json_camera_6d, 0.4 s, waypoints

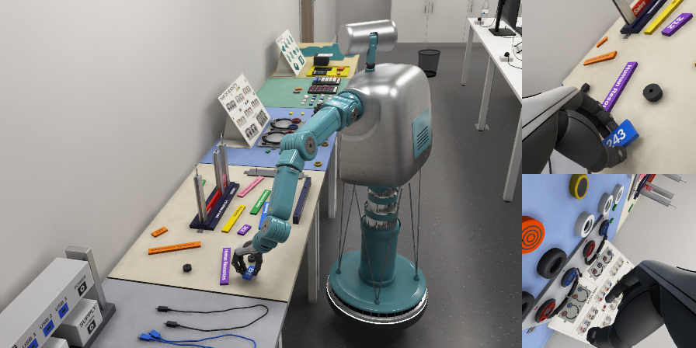R 314 -364 2507, -63 0 78, -72 37 -58, 27, tips 15 17 124, 15 76 125, 7 44 74. L -37 309 1494, 5 88 47, 91 15 -38, 22, tips 15 -28 124, 22 -64 125, 4 -65 125. Base. Camera 1005, -6 -88 -47
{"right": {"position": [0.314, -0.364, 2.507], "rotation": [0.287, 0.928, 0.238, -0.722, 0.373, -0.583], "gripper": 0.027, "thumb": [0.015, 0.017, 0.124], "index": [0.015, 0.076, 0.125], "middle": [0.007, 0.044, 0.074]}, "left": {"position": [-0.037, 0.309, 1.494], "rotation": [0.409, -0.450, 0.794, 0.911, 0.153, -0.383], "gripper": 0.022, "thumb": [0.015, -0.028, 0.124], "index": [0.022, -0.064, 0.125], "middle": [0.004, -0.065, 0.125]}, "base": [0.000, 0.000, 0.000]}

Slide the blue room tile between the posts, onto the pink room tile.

{"right": {"position": [0.314, -0.364, 2.507], "rotation": [0.287, 0.928, 0.238, -0.722, 0.373, -0.583], "gripper": 0.027, "thumb": [0.016, 0.018, 0.124], "index": [0.016, 0.076, 0.125], "middle": [0.007, 0.044, 0.074]}, "left": {"position": [-0.028, 0.247, 1.485], "rotation": [0.522, -0.481, 0.705, 0.850, 0.358, -0.386], "gripper": 0.007, "thumb": [0.017, -0.048, 0.118], "index": [0.021, -0.052, 0.121], "middle": [0.004, -0.058, 0.122]}, "base": [0.000, 0.000, 0.000]}
